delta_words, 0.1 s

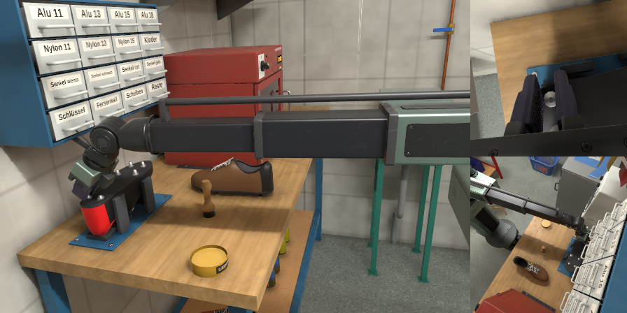R -385 343 787, -57 78 24, 32 -5 94, 16. Base. Camera 474, -2 34 94, 100 6 0

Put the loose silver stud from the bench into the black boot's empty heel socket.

R away 2 cw 16 close 16 B500500500
